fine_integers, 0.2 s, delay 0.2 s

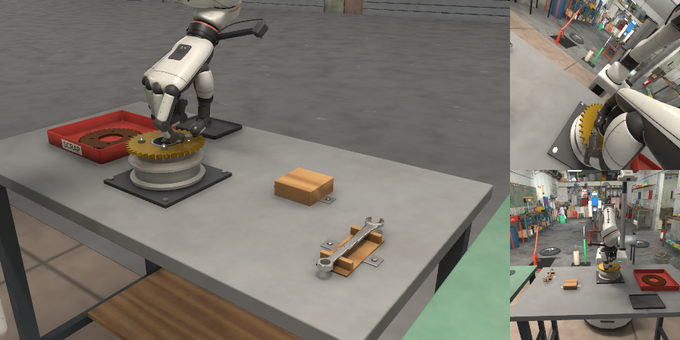R 595 -15 82, 1 1 -100, -100 -8 -1, 8, tips 24 46 154, 25 87 157, 9 63 100, -14 57 88, -31 57 79. Base. Camera 18 -751 409, 66 64 -39, 69 -73 -1
59456,-1539,8208,-23003,21183,7,780,2402,4599,15449,2493,8735,15655,923,6283,9980,-1370,5731,8756,-3115,5688,7894,0,0,0

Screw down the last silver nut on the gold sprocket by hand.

59207,-1774,8283,-29929,9582,86,793,2410,4614,15451,2486,8690,15638,824,6255,10389,-1363,5710,9227,-3074,5643,8198,8,-2,-4
